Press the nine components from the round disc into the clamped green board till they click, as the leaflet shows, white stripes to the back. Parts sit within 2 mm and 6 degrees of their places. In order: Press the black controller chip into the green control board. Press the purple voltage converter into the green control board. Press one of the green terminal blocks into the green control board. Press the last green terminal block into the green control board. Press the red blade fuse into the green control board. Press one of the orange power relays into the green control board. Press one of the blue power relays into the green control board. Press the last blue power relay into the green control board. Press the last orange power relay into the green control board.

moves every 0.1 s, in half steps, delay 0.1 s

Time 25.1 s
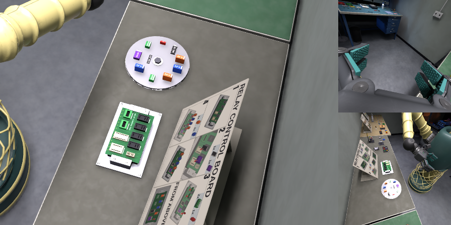C561 R446744499457540581589502546112e412673359

hold
R505504497498504500500
R512510490498510500500
R522516484496516501500
R531522480494520501500
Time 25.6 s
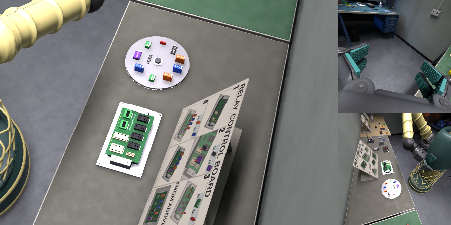C561 R448745498461541582591503542112e412673358

R533526479492524500500
R536528477492526500500
R539528474490528500500
R544532469489532502500
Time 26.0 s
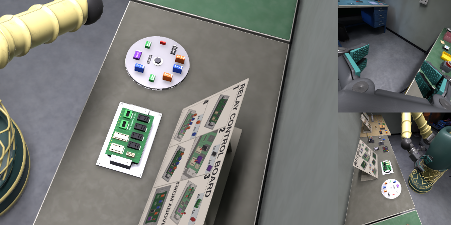C561 R456751493476546586597506524112e408672356

R546536467489534502500
R550538466488536499500
R553538464488538499500
R551538464487538501500
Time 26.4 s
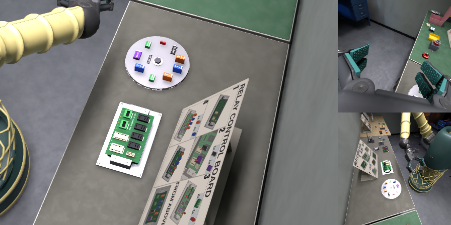C561 R467759485498552585600508498112e404669355

R551540464487536501500
R551540464488536499500
R551540464486538499500
R549538464485538501500
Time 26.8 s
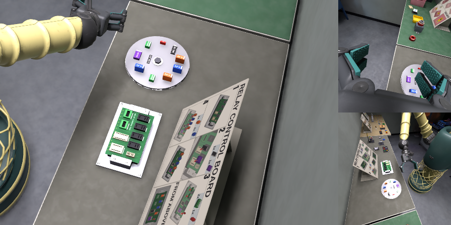C561 R478768477520559578595507470112e402666357

R548536467487536501500
R548540467488534499500
R544542469490532500500
R537544471492530500500
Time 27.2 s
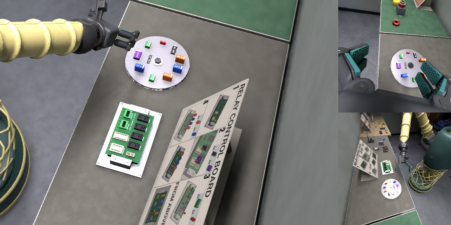C561 R489777470538566565584505446112e402664363

R531546478492524500500
R526546483492518500500
R521544486494516499500
R517540487496514499500
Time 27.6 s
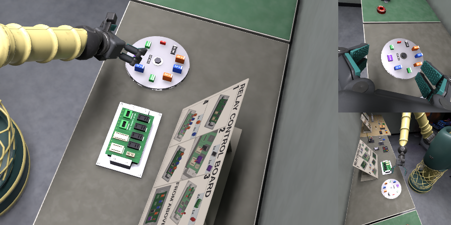C561 R495787465548570554574502433112e407667365

R515534489496512499500
R511524494496508499500
R504514499498504500500
R500504500500502500500
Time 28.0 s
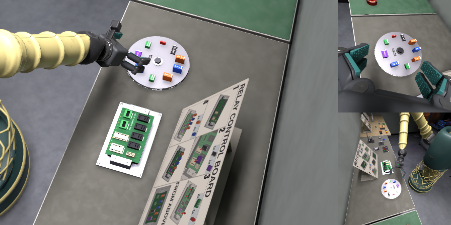C561 R498793463552571548569500427112e413672364

hold
R500498500
R500500502500500500460
R509500506500496500460
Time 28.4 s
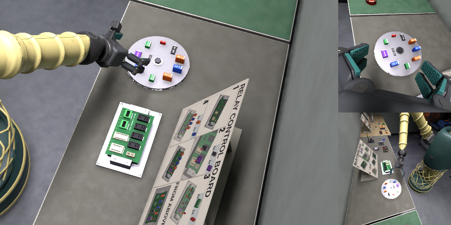C561 R498793462552571548568500427112e414672364

R523498515500490500460
R535498526502484500460
R544500534502480498460
R550502535502478498500
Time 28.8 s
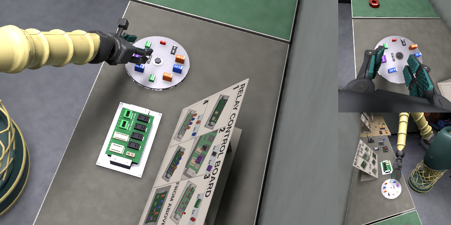C561 R504793467547570553574500433046e416673368

R552502536502478498500
R553504538503478497500
R555510541505476497500
R557516539504476499500e550548525
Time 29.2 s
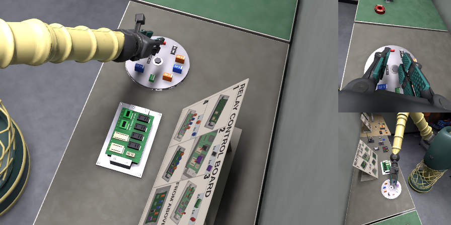C561 R515794475539568562585500447030e423676377

R557522539502476498500e552554526
R550522535503478497500e546552522
R539522529503482497500
R530520521502486498500
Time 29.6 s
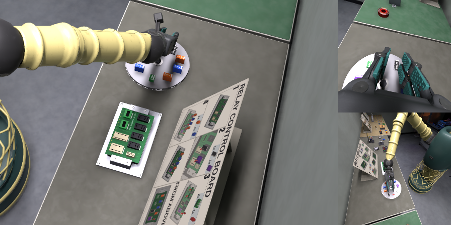C561 R527799483528567569593500463030e433687384

R525520518502488498500
R521516517502492498500
R516512512502494498500
R509506506
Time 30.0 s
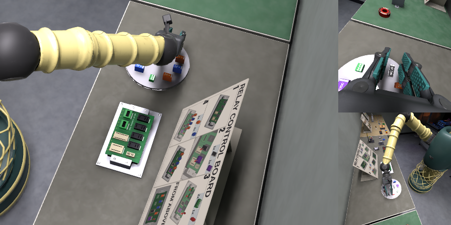C561 R532803486522566572596500470030e439695388

R503502503500498500500
hold
hold
R500502500
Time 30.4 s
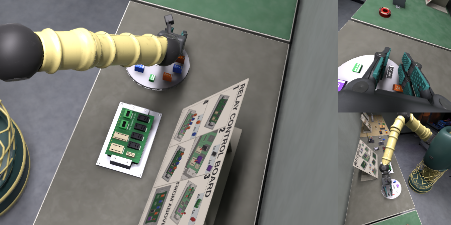C561 R533804487521566572596500472030e441696389

R500514498
R502526498
R502530498
R500526498
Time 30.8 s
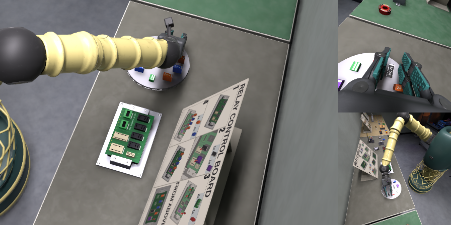C561 R533808487521566572596500472030e442698388

R500518500
R500512500
R500510500
hold
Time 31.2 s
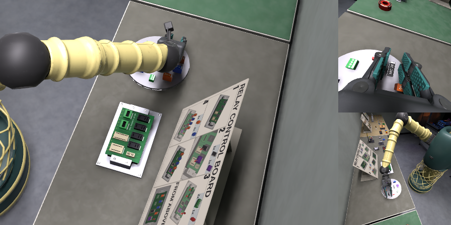C561 R534811487521566572596500472030e444702387

hold
hold
R498504500500502500490
R500504500500502500490
R500506500500500500475
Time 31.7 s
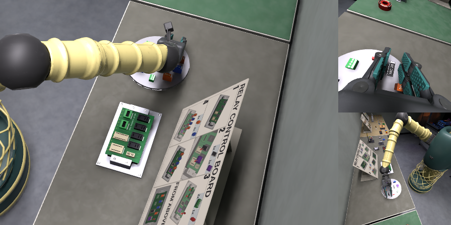C561 R533811487522565572596500471025e444702387

hold
hold
hold
hold
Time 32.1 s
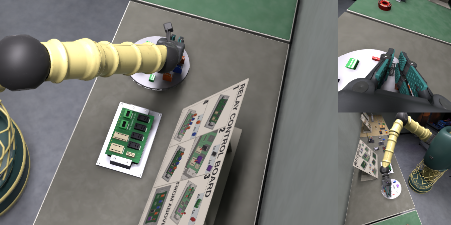C561 R533811486522565573596500471014e444702387

hold
R500492502
R500478500
R494462490500506500500
R489456477500512500500
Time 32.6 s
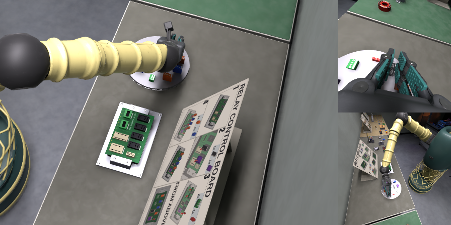C561 R534810486522565573596500471013e443701387

R483458464500518500500
R479468455498524500500
R476478450500528500500
R475484447500528500500
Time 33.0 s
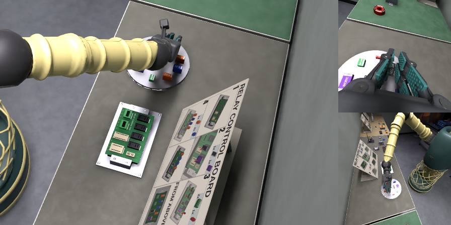C561 R530801479532565569591500459013e436691381

R474492443500530502500
R474496441500532502500
R470496440498534500500
R469496436498534500500
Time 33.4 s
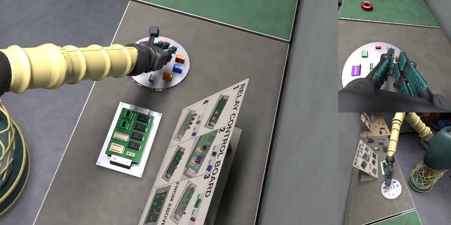C561 R525799467546565560579500439013e429687368

R468496432500536500500
R468496430500538500500e468506432
R466496429500538500500e468502442
R466496431500538500500e470500450
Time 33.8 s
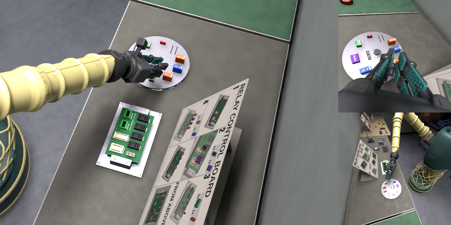C561 R517798452561565545559500420013e422688351

R468496432500538500500e472500457
R468496430500538502500e471496465
R468496430498538502500e473494474
R466496431498538500500e476492480
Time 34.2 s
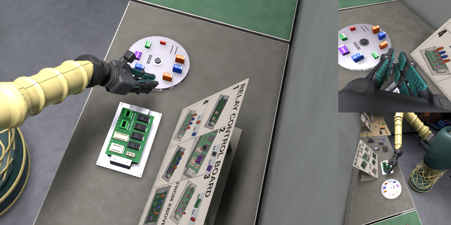C561 R510797436571565526534501406013e415688341

R467496434498538500500
R471498434500538500500
R472500439500536502500
R474500441498532502500
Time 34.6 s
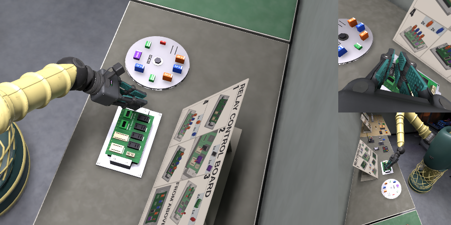C561 R503796421576565506507501400013e409687335

R477502448498528500500
R477508456500526500500
R483514464500522500500
R488516471498518500500
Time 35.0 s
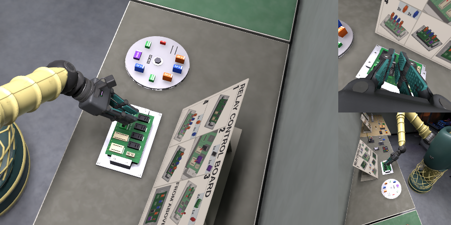C561 R497797409575566489485501401013e406686333

R491516477498514500500
R491514484500510500500
R493510486500508500500
R494506489500506500500
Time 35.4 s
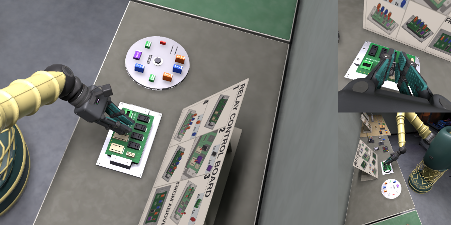C561 R494800404573565481475500403013e407687332

R497504495
hold
hold
hold
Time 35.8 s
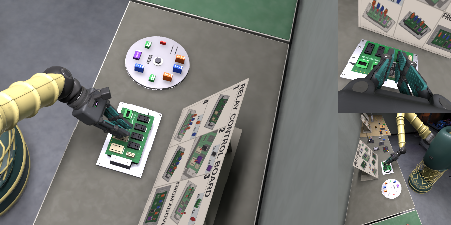C561 R494802402573565479472500404013e408688332

hold
R500500498
hold
R500502498
R500504498
R500504498
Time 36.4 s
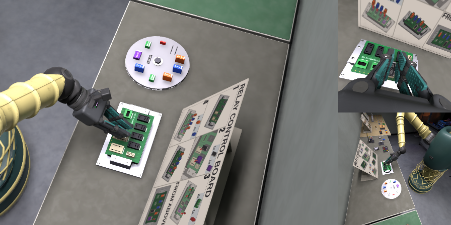C561 R494802402573565479472500404013e408688332

R500502498
R500502498
R500506500500498502500
R500506500
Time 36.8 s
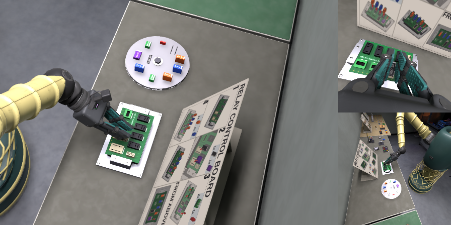C561 R494803401573565479472500404013e408689331

R500504500500500500500
R500504502
R500506502
hold
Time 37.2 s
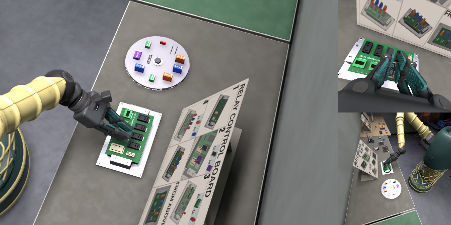C561 R494804401573566479473500404013e408689331

hold
hold
R500500500
R500502500
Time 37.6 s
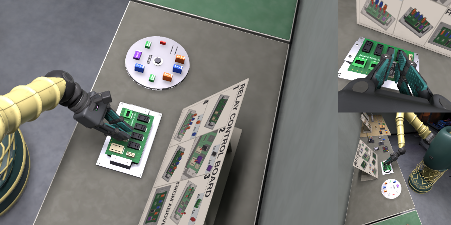C561 R494804401572566479473500404013e409690331

R500508500
R500514500
R500518500
hold
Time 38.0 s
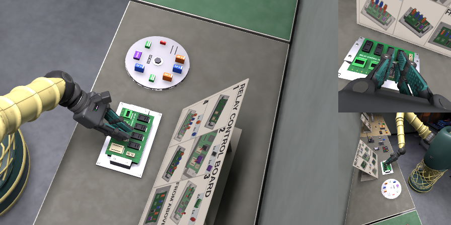C561 R494805401573565479473500404013e409690331

R502506500
R500498500
R500496500
hold
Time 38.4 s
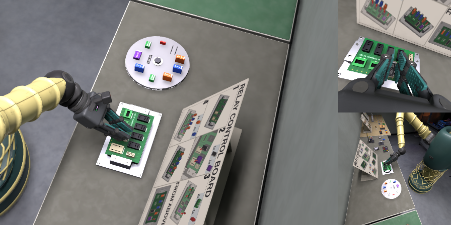C561 R494805401573566479473500404013e409690331

hold
R500498500500500500510
R502498500500500500507
R500500502
R500500502
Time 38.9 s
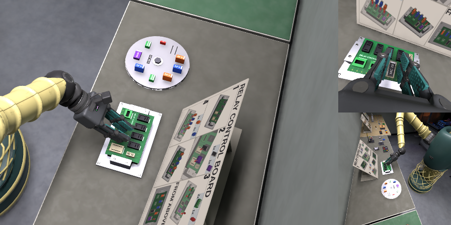C561 R494805401572566480473500404020e409690331

R500486502e491486504
R500470502
R500464510500494500500
R501466523500486500500
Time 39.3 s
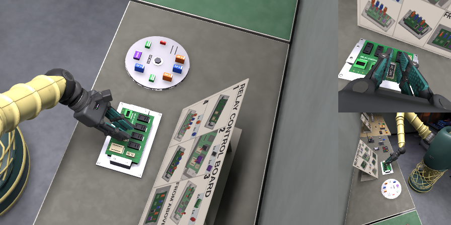C561 R494802401572566480473500404020e407688332

R505472534500480500500
R506476546500474500500
R508486555500470502500
R510494559500466502514
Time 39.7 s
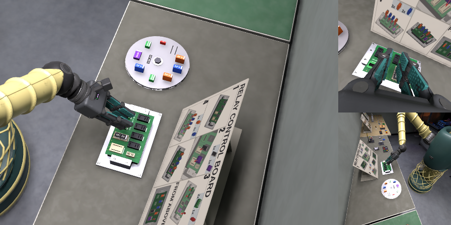C561 R495795408575566490487500401020e404685331

R509500561500464500500
R507502563500462500500
R506504565500462500500
R508504567500462500500e515500516
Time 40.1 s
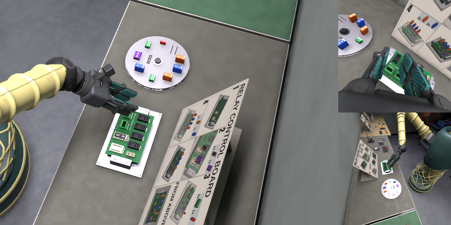C561 R497795422574566509513499401034e405685333

R510504568500460502500e516498520
R508504567500460502500e518500520
R508504567502460500500e519500525
R508506567502460500500e522496531
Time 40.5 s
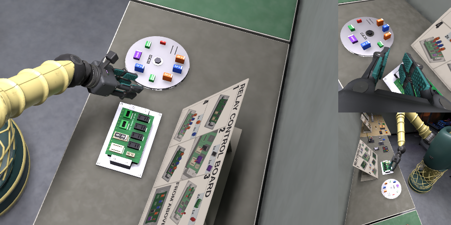C561 R499795436568567529540499409034e409685337

R508504567500460502500e523492538
R506504567500460502500e523488546
R508504567500462500500e523486554
R508504567500462500500
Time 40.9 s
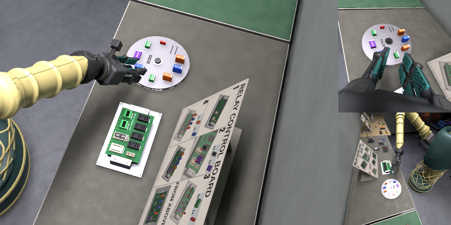C561 R501796451556568548566499424034e414683346

R508504567500460502500
R506506565500462502500
R506508559500466500500
R505512550500470500500
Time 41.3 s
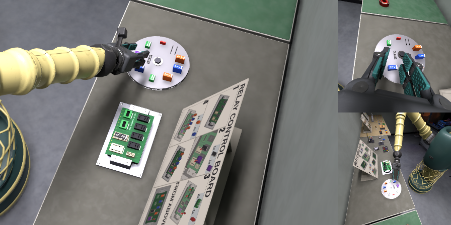C561 R502797465540568561584499446034e419679361

R506514540502476502500
R503516533502480500500
R502516529500482500500
R503514525500484500500
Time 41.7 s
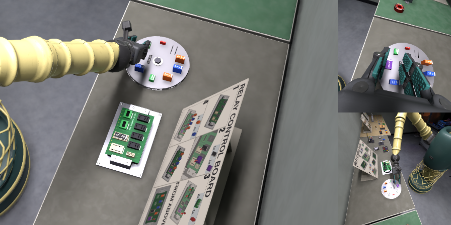C561 R503800475527568568593500464034e425682370

R502510521500488500500
R501508513500494500500
R501504504500498500500
R500500502
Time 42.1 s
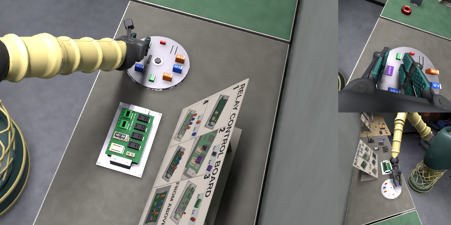C561 R504803479520569570596500472034e429684374

hold
hold
R500514500
R500526502
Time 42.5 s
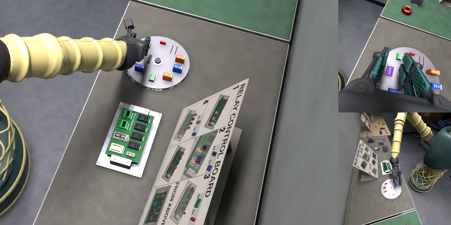C561 R504803479520568570596500472034e429684374

R500530502
R498524500
R498516500
R500510500
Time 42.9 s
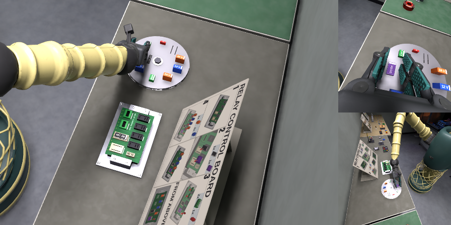C561 R504809479520569570596500472034e432688373

R500508502
hold
hold
R500498500500500500474
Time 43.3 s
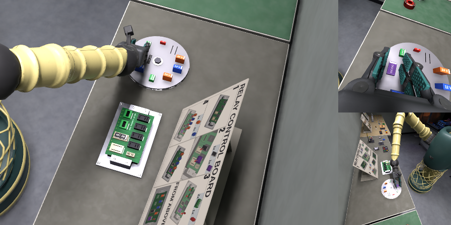C561 R504811479520568570596500472034e433690373

hold
R500500500
hold
hold
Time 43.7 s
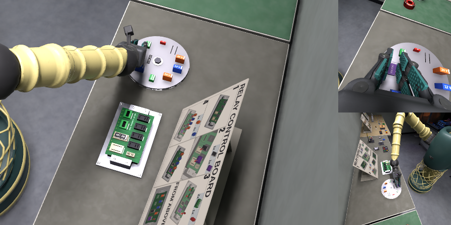C561 R504811479520568570596500472019e433690373

hold
R500488500
R500474498
R498462489500506500500
R494458478500512500500
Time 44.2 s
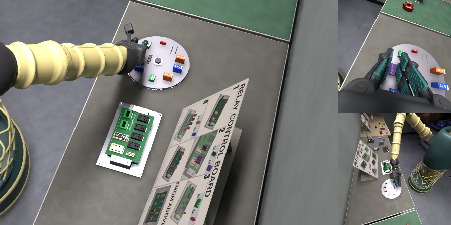C561 R504807479521568570596500472019e431688373

R494460464500518500500
R496468454500524500500
R493480447500526500500
R492488443500530500500
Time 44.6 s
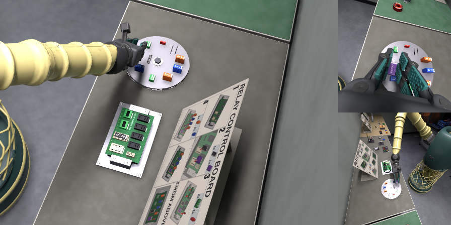C561 R503799470531568566590500457019e424681368

R492492441498530500500
R492496441498532500500
R491498439500534500500
R492498433500536500500
